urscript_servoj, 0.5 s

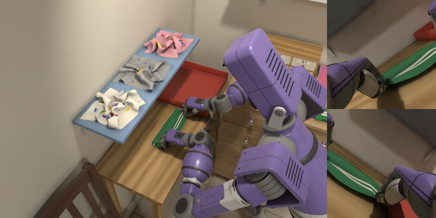R joints 67 62 -65 128 -4 -63 81, 520 -199 33, 41 0 -91, 91 -1 41, 0, tips 13 41 125, 22 48 125, 5 50 126, -13 47 122. L joints 74 24 -74 117 -13 -88 76, 520 -1 31, 41 0 -91, -91 0 -41, 0, tips 17 -47 121, 20 -58 125, 4 -55 124, -12 -52 122. Torso joints 341. Base. Camera 117 732 1168, 34 -59 -73, -89 -46 -4
servoj([1.1677, 1.0749, -1.1313, 2.2260, -0.0778, -1.0971, 1.4086]) # right
rq_move(255) # right
set_thumb([0.013, 0.041, 0.125]) # right
set_index([0.022, 0.048, 0.125]) # right
set_middle([0.005, 0.050, 0.126]) # right
set_ring([-0.013, 0.047, 0.122]) # right
servoj([1.2886, 0.4222, -1.2997, 2.0357, -0.2206, -1.5414, 1.3252]) # left
rq_move(255) # left
set_thumb([0.017, -0.047, 0.121]) # left
set_index([0.020, -0.058, 0.125]) # left
set_middle([0.004, -0.055, 0.124]) # left
set_ring([-0.012, -0.052, 0.122]) # left
set_torso([0.341])
set_base([0.000, 0.000, 0.0000])

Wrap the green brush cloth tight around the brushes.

servoj([1.2122, 1.0511, -1.1375, 2.1878, 0.0553, -1.1102, 1.3376]) # right
set_thumb([0.018, 0.066, 0.114]) # right
set_index([0.019, 0.035, 0.119]) # right
set_middle([0.005, 0.042, 0.121]) # right
servoj([1.3058, 0.4102, -1.2749, 2.0021, -0.1094, -1.5429, 1.3024]) # left
set_thumb([0.018, -0.058, 0.116]) # left
set_index([0.020, -0.045, 0.120]) # left
set_middle([0.004, -0.051, 0.122]) # left
set_torso([0.343])
set_base([0.000, 0.000, 0.0002])
